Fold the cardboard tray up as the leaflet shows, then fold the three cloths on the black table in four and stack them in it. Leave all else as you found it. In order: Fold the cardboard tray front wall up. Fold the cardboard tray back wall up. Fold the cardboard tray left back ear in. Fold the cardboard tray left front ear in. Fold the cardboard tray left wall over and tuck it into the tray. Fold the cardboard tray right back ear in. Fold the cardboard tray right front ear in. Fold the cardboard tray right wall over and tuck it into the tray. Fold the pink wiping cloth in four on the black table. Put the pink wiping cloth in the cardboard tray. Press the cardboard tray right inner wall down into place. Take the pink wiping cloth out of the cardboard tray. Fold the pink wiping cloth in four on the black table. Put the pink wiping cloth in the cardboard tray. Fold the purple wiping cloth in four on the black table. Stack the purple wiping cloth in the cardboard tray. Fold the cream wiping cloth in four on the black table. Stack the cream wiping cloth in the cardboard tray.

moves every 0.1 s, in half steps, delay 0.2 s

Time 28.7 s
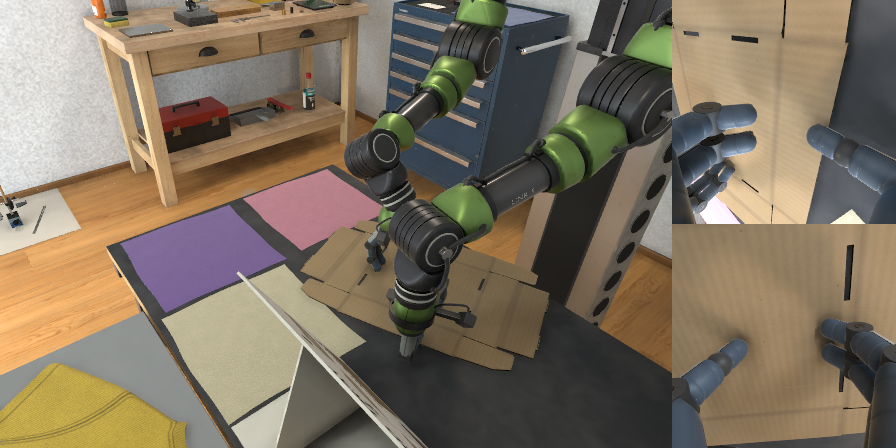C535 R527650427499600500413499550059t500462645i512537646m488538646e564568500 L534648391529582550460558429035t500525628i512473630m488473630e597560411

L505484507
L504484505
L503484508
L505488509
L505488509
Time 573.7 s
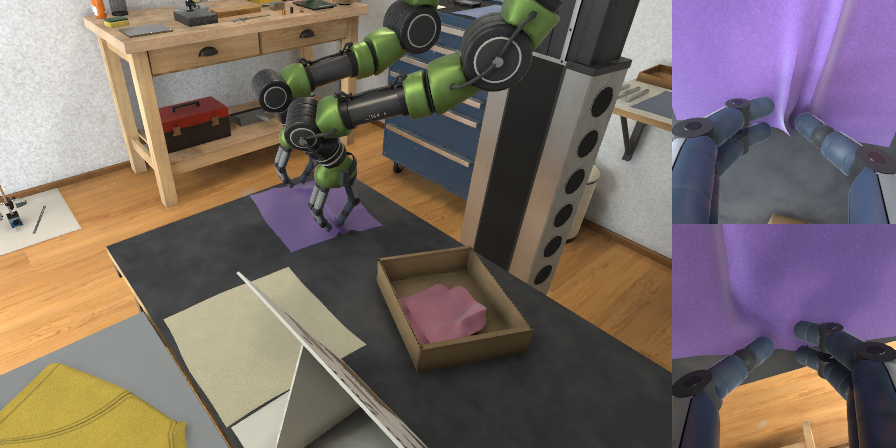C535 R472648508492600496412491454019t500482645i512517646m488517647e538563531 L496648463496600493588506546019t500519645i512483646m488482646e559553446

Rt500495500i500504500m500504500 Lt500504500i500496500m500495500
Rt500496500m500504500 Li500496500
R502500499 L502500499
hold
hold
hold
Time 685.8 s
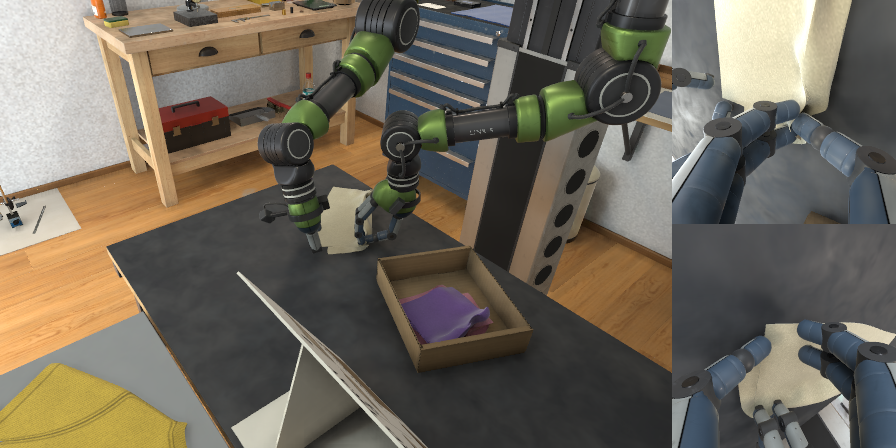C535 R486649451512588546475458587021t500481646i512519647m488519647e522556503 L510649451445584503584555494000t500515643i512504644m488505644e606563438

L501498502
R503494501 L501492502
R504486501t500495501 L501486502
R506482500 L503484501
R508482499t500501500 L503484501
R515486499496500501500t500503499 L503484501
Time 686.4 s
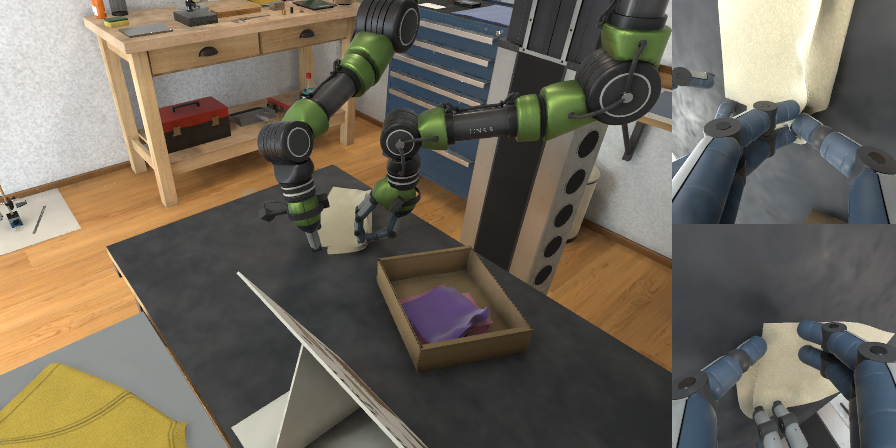C535 R486648451512588546475458587025t500476646i512519647m488519647e522556504 L510647451446584503584555494000t500515643i512504644m488505644e606563437

R523492498494498500500t500504499 L501484502
R530498496490498501500 L500486500
R534500494489498500500 L500490500
R535500496490498501500 L500494500
R529500498492498501500 L501496502
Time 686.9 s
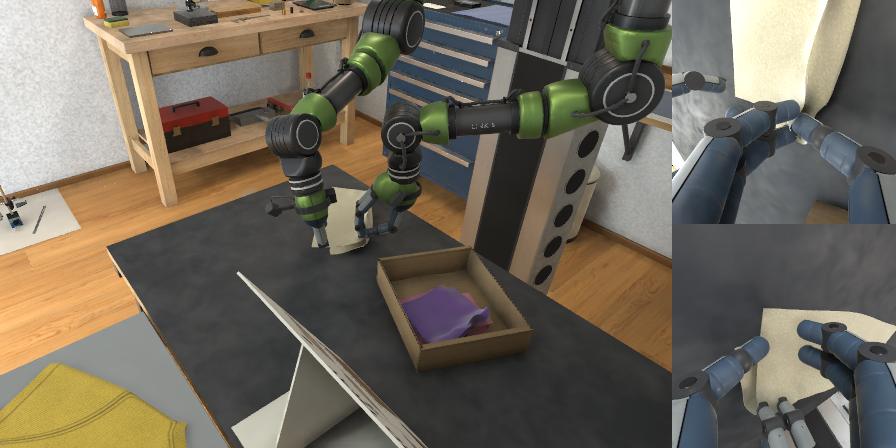C535 R489646450511590543475461589022t500479645i512519647m488519647e525558507 L510644451445584503584555494000t500515643i512504644m488505644e607563437

R523502500494500500500
R516504498
R511508500
R506510500
hold
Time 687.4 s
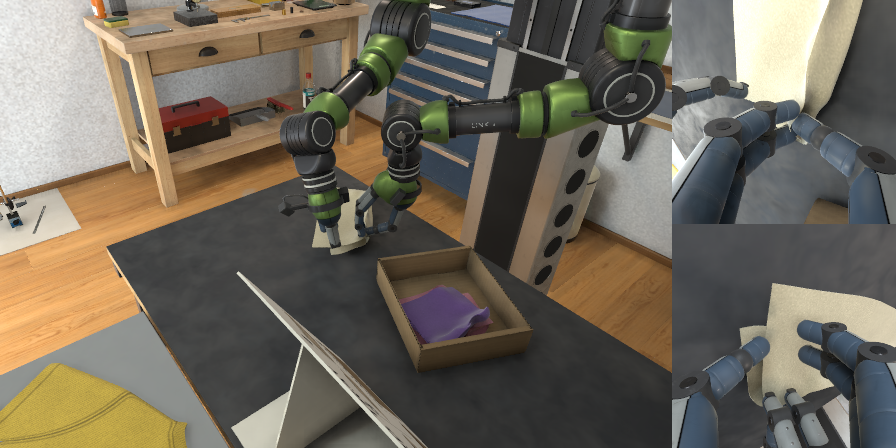C535 R495646450511592538474466590022t500480645i512519647m488519647e530560512 L510644451445584503584555494000t500515643i512504644m488505644e608563437

hold
R503500501
L503498501
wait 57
R503502501
R504506501
R506510500
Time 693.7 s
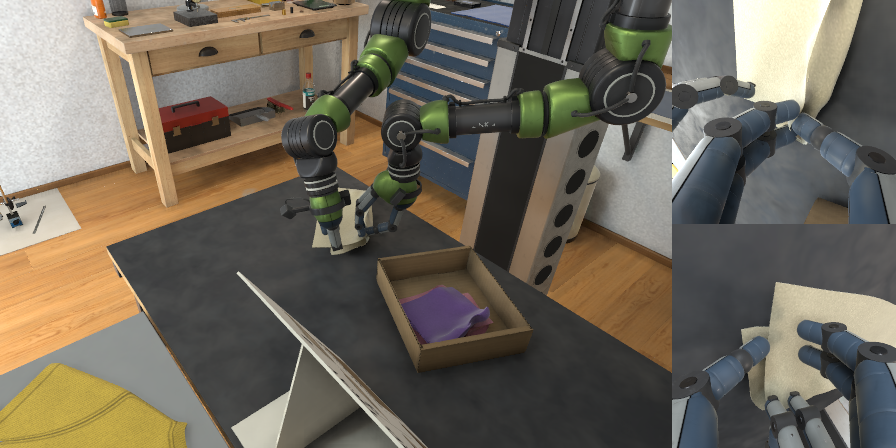C535 R495648450511592538474466590022t500480645i512519647m488519647e530560511 L510644451445584503584555494000t500515643i512504644m488505644e608563437

R508510497
hold
hold
R503502503t500498501
hold
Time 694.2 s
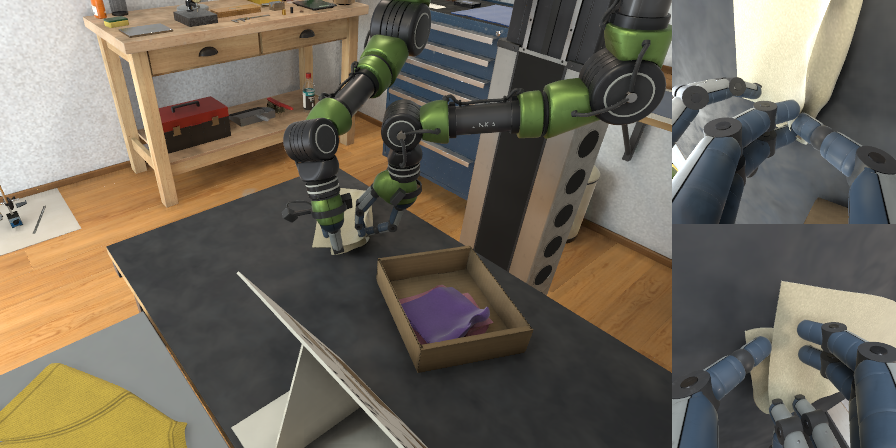C535 R496649449511592538474466590020t500481645i512519647m488519647e529560511 L510644451445584503584555494000t500515643i512504644m488505644e608563437

Rt500497501
hold
Rt500496501
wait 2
Rt500495502
R501502504
R497502503
R493502505t500495502
R489502504t500495502
R487504505
R487504505t500495501
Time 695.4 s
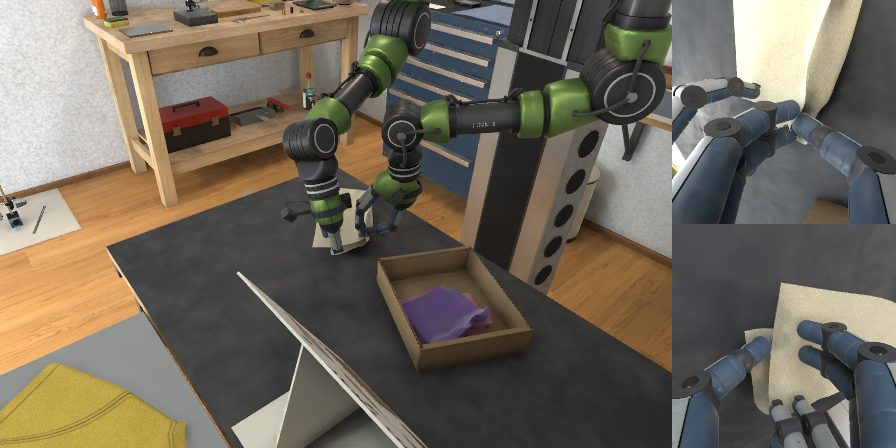C535 R495649449511592538474466590021t500481646i512519647m488519647e529560511 L510644451445584503584555494000t500515643i512504644m488505644e608563437

R487504507
R487504507
R486504507t500495501
R486504507
R487504507
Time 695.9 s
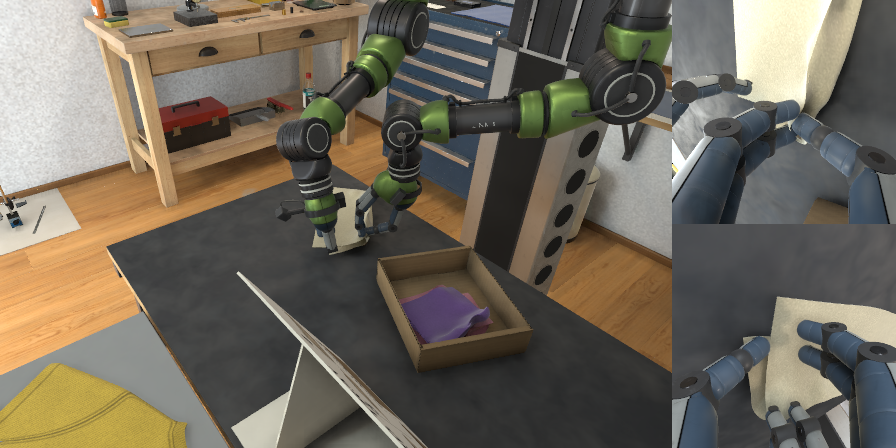C535 R493649449511592538474466590022t500480645i512519647m488519647e528559510 L510644451445584503584555494000t500515643i512504644m488505644e608563437

R487504507
R487504507
R487504507
R487504507
R491504505t500496502
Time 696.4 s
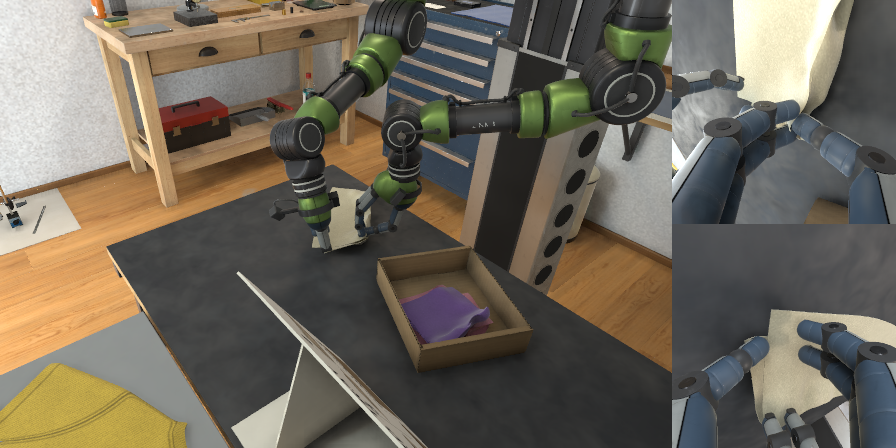C535 R490649450511592538474466590022t500479645i512519647m488519647e526559509 L510644451445584503583555494000t500515643i512504644m488504645e608563437

Lm500510494
hold
hold
Rt500497501
hold
hold
hold
hold
hold
hold
Rt500497501
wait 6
Rt500498501
hold
hold
hold
hold
hold
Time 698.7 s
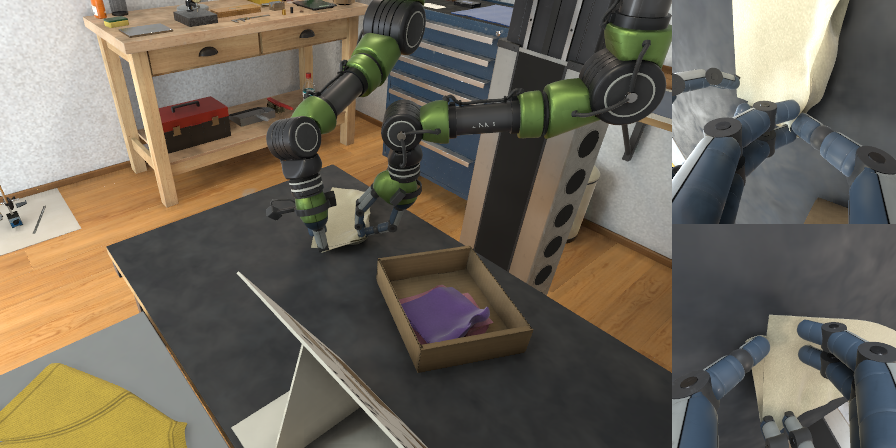C535 R488649450511592538474466590022t500480646i512519647m488519647e526558509 L510644451445584503583555494000t500515643i512503644m488504645e608563437

hold
Lt500488496i500508496m500508495
Lt500491498i500499499m500499498
Lt500498501i500487501m500487501
L503500501t500500502i500484502m500484502
L504500501t500505503i500482502m500481502
L509502501t500505502i500488502m500488501
L509502501t500506500i500492500m500492500
L511502500i500496500
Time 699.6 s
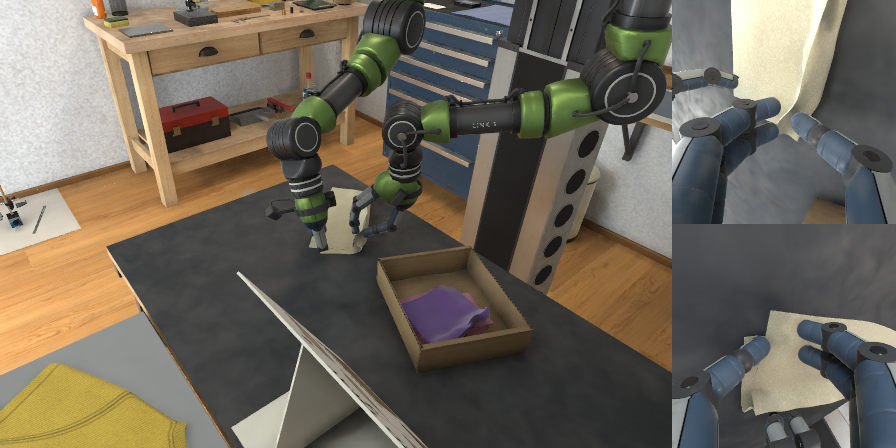C535 R488649450511592538474466590022t500480646i512519647m488519647e526558509 L511644451445584503584555494012t500515646i512486646m488486647e608563437

R499500504 L509496501501502497500i500498500
R499494504t500497500 L506490500499504492500t500501500
R497486503 L504480501500504487500
R494474502 L502472499499506485500
R492466503t500501500 L504470501498506484500
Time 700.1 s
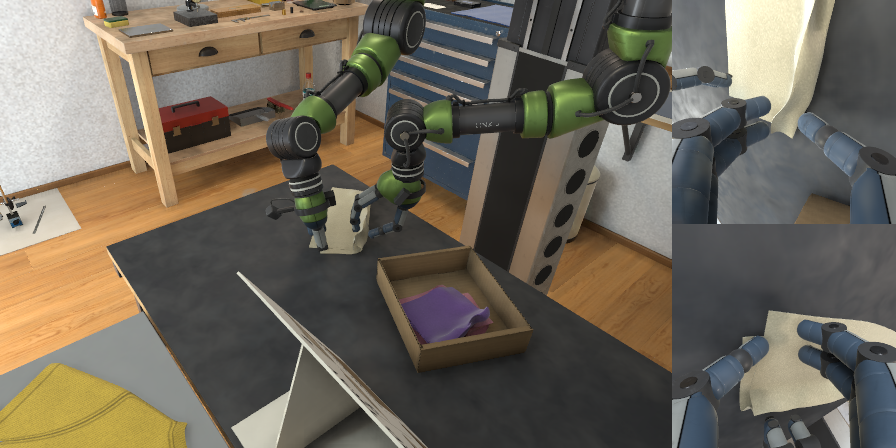C535 R488649450511592538474466590023t500478646i512519647m488519647e526559509 L512643451448585504585552493022t500520645i512481647m488481646e609563437

R492466503t500502500 L503470501497506484500
R491470503498502501500t500501500i500501500m500501500 L503478503495510487500
R487474505498506501500 L504488505494520489500
R483476510496510499500t500499500i500502500m500502500 L503494508491530493500t500501500i500499500m500499500
R477478512496512499500 L500498513490534495500
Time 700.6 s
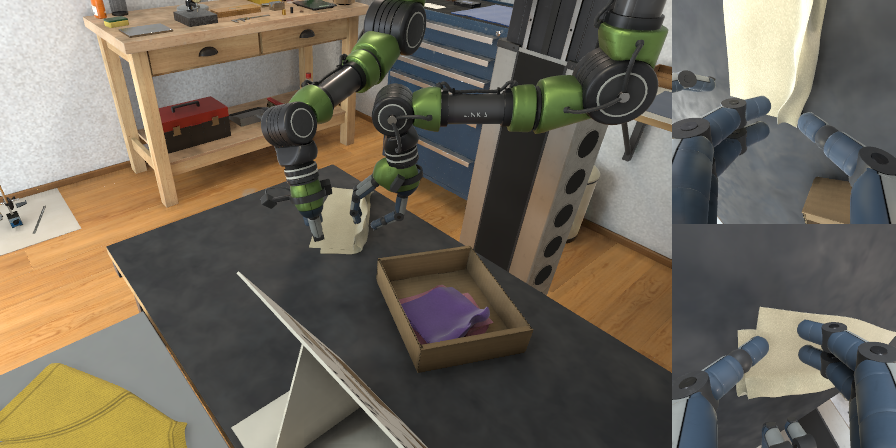C535 R486642451511592537475466591023t500479646i512519647m488519647e527559511 L513638451458590505589543487022t500520645i512481647m488481646e605563438

R472480516493512498500t500498500i500502500m500503500 L500498517490536495500
R471480519493512498500 L499498522490536495500
R468482524496512499500t500498500i500502500m500502500 L497498522490536495500t500501500i500499500m500499500
R467482527496512499500i500502500 L496498525490536495500
R467484527496512499500t500498500i500503500m500502500 L497498527490534495500i500499500m500499500
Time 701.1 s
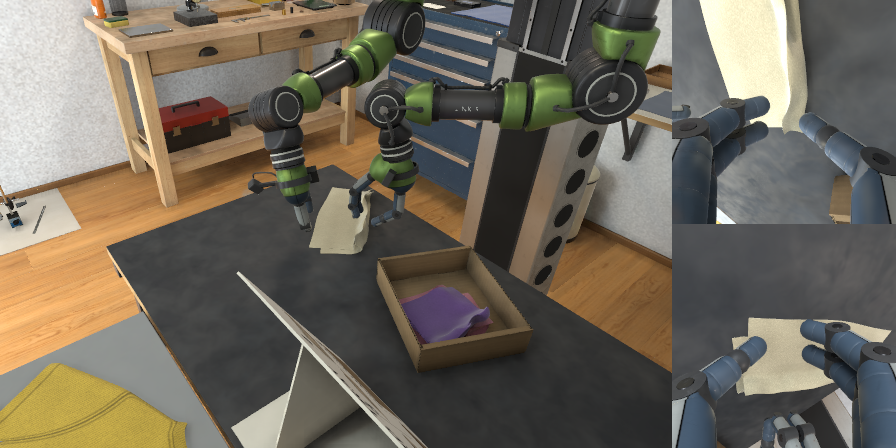C535 R480638453515594532483471594028t500477646i512522647m488522647e526560513 L513637454463593509585537462024t500521645i512480647m488480647e602564438

R467486527494512500500i500502500 L497498529490536495500
R470488528494512500500t500498500i500502500m500503500 L496498529490536495500t500501500i500499500m500499500
R474490528494512500500 L493498528490536495500
R480492528496512499500t500498500i500502500 L495498527490536495500i500499500m500499500
R484494527496512499500 L496500525490534495500
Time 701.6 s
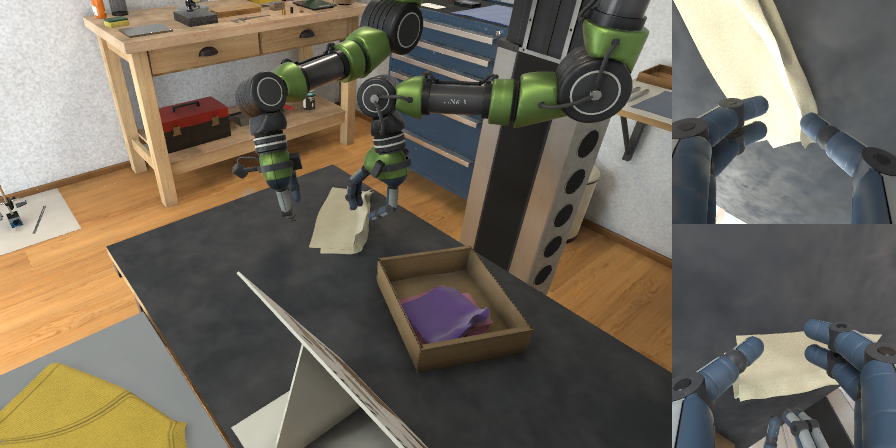C535 R473635459518595527491475596033t500474646i512525647m488525647e526560517 L512637460470595511572530438026t500522645i512479647m488479647e598563439

R489496527496510499500m500501500 L494498525490536495500t500501500i500499500m500499500
R489496527496510499500 L495500523490536495500
R491496529496508501500t500499500i500501500m500502500 L495502523492538494500i500499500m500499500
R493496528496508501500 L495504521492538494500
R496498529496508501500t500498500i500502500 L495506521494538494500t500501500i500499500m500499500
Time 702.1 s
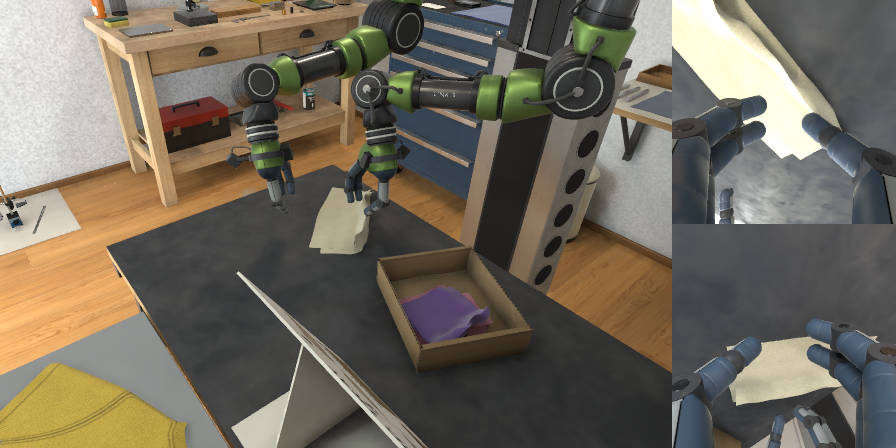C535 R470634465521595522499478598036t500473646i512526647m488526647e527561520 L510637465476597511554522419029t500524645i512478647m488478647e593563442

R496496531496508501500 L495506521491538493500
R498496530496508501500m500501500 L493508522491538493500i500499500m500499500
R501496532496508499500 L494510524491540493500
R503498531496508499500t500499500i500501500 L493512522494540494500t500501500i500499500m500499500
R503498533496510499500 L493512522494538494500
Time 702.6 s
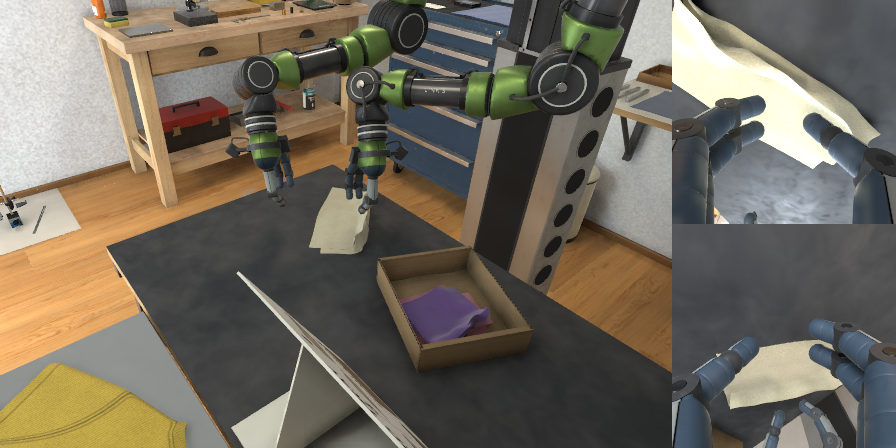C535 R468634471521596517505481598040t500471646i512528647m488528647e529562524 L509639470485598510529514405031t500524646i512477647m488477647e589563444

R508498533496510501500t500498500i500502500m500502500 L493512522494538494500m500499500
R508498535496510501500 L493514522492538494500
R510498535496508501500 L493516522491538493500t500501500i500499500m500499500
R511498536496508499500 L493516522491538493500
R511498530 L493512517494532494500
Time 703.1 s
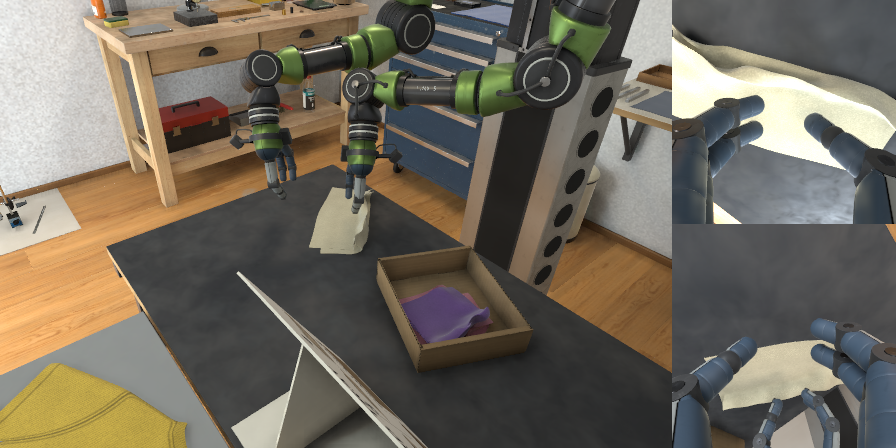C535 R469633478522597512512485598044t500469646i512530647m488530647e534563528 L507642475493599508501508400032t500525646i512476647m488476647e584562447

R509498518500504500500
hold
L502500499
R504500499500500500500
hold
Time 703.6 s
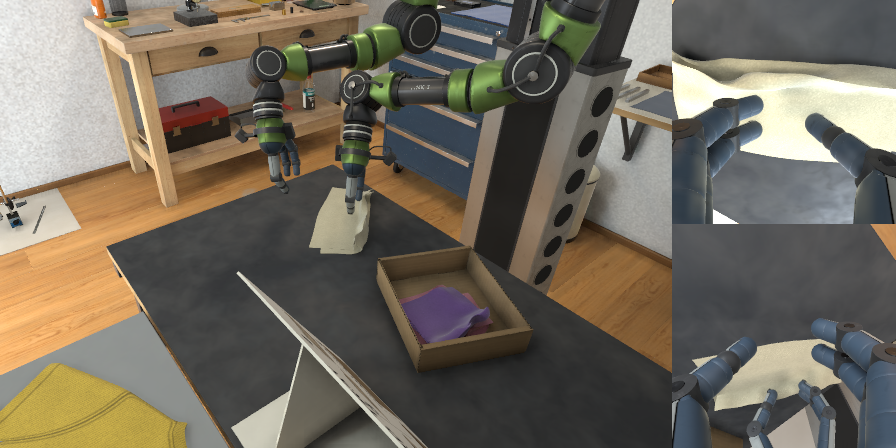C535 R470633483522597510516486598044t500469646i512530647m488530647e538563530 L506644477498600505485505401034t500526646i512475647m488475647e581561450

hold
L502504499
L503508497498500501500
L503512497
L502512495
L502514495498500501500
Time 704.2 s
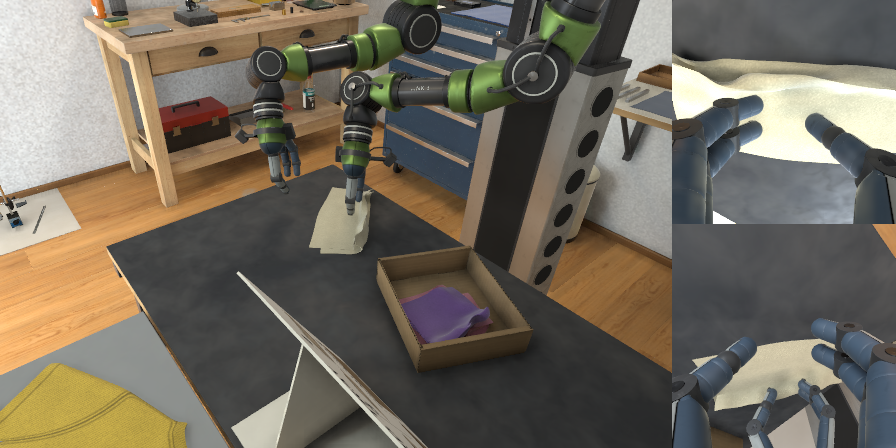C535 R470633483523597510516486598044t500469646i512530647m488530647e538563530 L506645477498600505485505401034t500526646i512475647m488475647e581561450

L502514495496500501500
L503514497
L503514497
L503510497498500501500
hold
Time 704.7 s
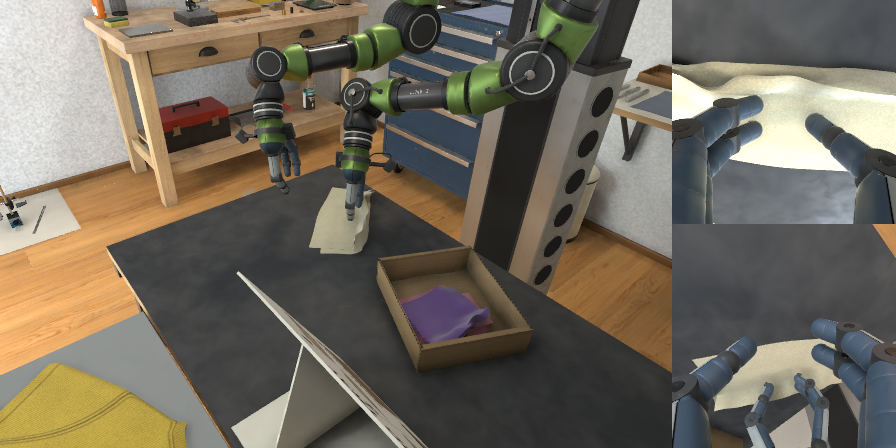C535 R470633483523597510516486598044t500469646i512530647m488530647e538563530 L506648476497600503485503401034t500526646i512475647m488475647e580560451

hold
L502498499
hold
Lt500502500i500498500m500498500
L502502499
L502506499
L502508499
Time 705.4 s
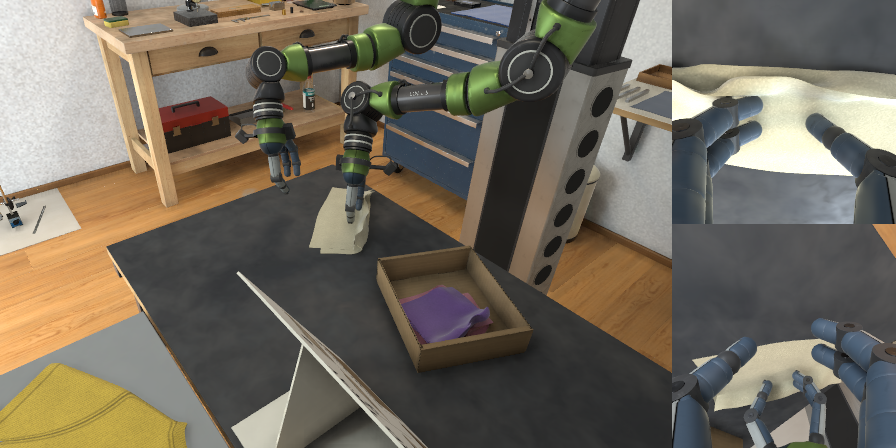C535 R470633483523597510516486598044t500469646i512530647m488530647e538563530 L506649476497600502485502401036t500527646i512474647m488474647e579560451

L503508501t500502500i500497500m500498500
L503508501
L503510501t500502500
L502512499t500502500i500498500
L502510499t500505501i500495500m500497500
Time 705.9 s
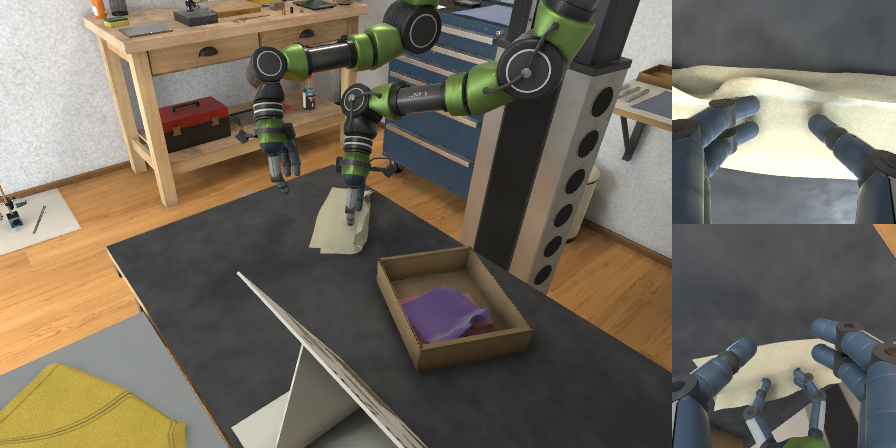C535 R470633483523597510516486598044t500469646i512530647m488530647e538563530 L506651476497600502485501401039t500529645i512473647m488472647e579560452

L502506499t500505501
Lt500506501i500494501m500496500
hold
Lt500499501i500502501m500504500
L504508499t500497501i500504501
Lt500496501
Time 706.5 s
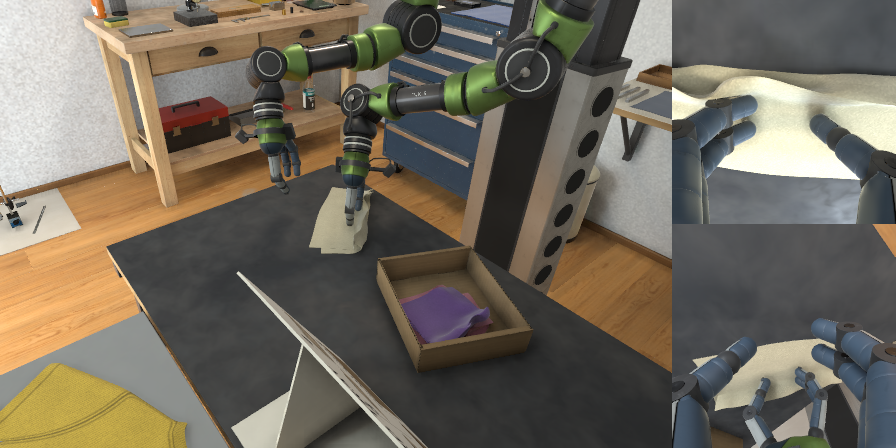C535 R470633483523597510516486598044t500469646i512530647m488530647e538563530 L506651476497600502485501401043t500530645i512471646m488469647e578560452

L504506499t500496500i500505500m500505500
Lt500495500i500505500m500505500
Lt500495500i500505500m500505500
Li500505500m500505500
Lt500496500i500505500m500505500
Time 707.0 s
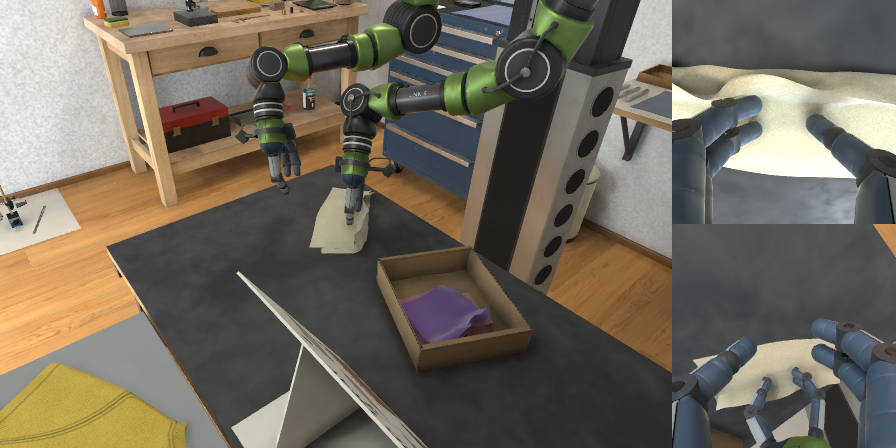C535 R470633483523597510516486598044t500469646i512530647m488530647e538563530 L506651476497600502485501401033t500526645i512475647m488476647e578560452

L506508500t500496500i500505500m500505500
Lt500496500i500505500m500505500
Lt500496501m500505500
Lt500497501i500504501m500505500
Lt500497501i500504501m500505500
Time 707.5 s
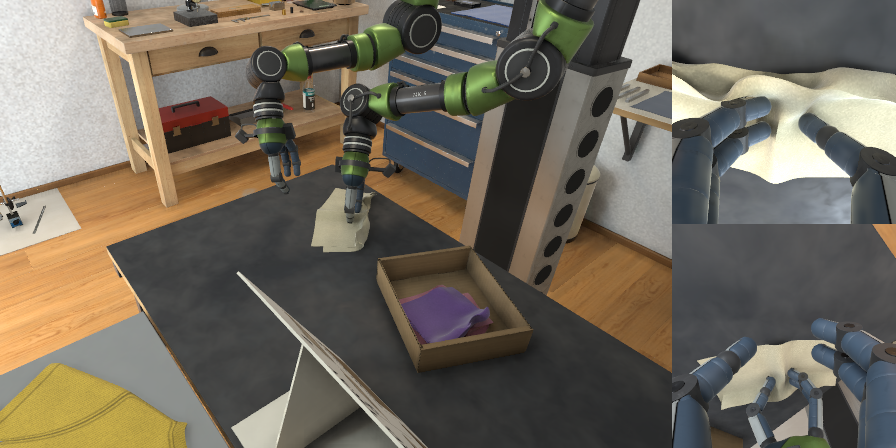C535 R470633483522597510516486598044t500469646i512530647m488530647e538563530 L506651476497600502485501401020t500520645i512482646m488483647e578560452

Lt500496500i500504500m500505500
L506506498t500495500i500505500m500505500
Li500505500m500506500
Lt500496501m500506500
L504508499t500496500i500504500m500506499
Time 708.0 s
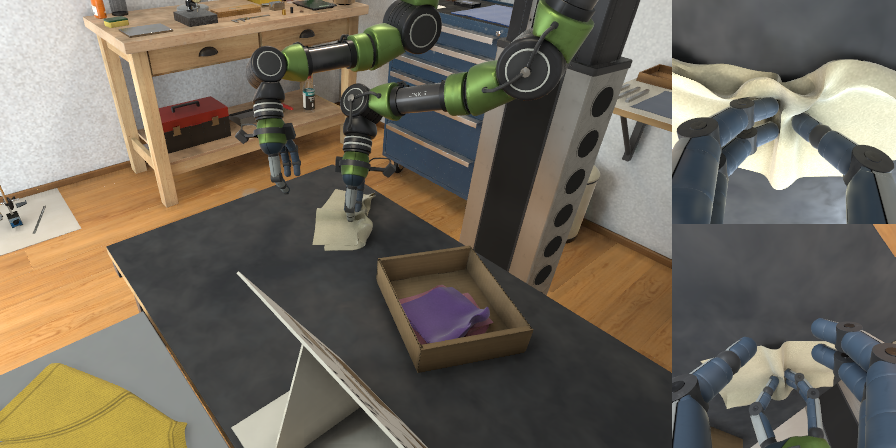C535 R470633483523597510516486598044t500469646i512530647m488530647e538563530 L506651476497600502485501401008t500514645i512488646m488490647e578560452

Lt500498500i500505500m500506499
Lt500501500i500505500m500507499
Li500505500
L506508498t500497499i500502499m500503498
L505508496t500493498i500503498m500505497
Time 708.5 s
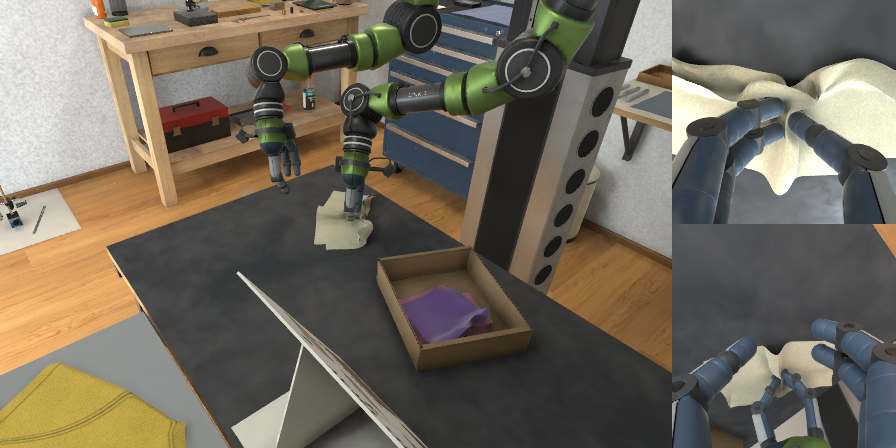C535 R470633483522597510516486598044t500469646i512530647m488530647e538563530 L506650476497600502485502401002t500512646i512492647m488494647e578560452

Lt500489496i500505497m500507496
hold
L506506498
hold
hold
